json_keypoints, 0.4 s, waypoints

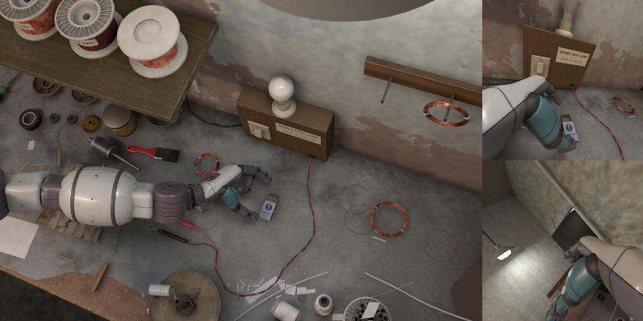R 610 -64 791, -10 98 -17, 97 13 21, 119, tips 21 -14 152, 30 130 154, 6 130 155. L 520 625 49, 67 -24 -70, -35 -94 0, 57, tips 21 -5 154, 22 -110 155, 8 -55 93. Camera 669 187 1417, -13 37 -92, 99 0 -14
{"right": {"points": [622.2, -181.3, 811.0, 543.1, -72.9, 776.1, 677.8, -54.4, 805.0], "thumb": [21.3, -13.5, 151.9], "index": [29.9, 129.6, 153.6], "middle": [5.7, 130.2, 154.5]}, "left": {"points": [440.1, 654.6, 133.6, 507.0, 589.4, 49.2, 533.5, 661.1, 49.4], "thumb": [21.4, -5.4, 153.5], "index": [21.8, -110.2, 154.6], "middle": [8.5, -54.5, 93.0]}}

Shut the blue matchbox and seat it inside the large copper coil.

{"right": {"points": [621.8, -181.4, 811.3, 542.7, -73.0, 776.4, 677.4, -54.5, 805.3]}, "left": {"points": [439.2, 655.5, 124.6, 506.1, 590.0, 40.2, 532.8, 662.3, 40.4], "thumb": [21.2, -5.5, 153.6], "index": [21.8, -110.4, 154.6], "middle": [8.5, -54.5, 93.1]}}
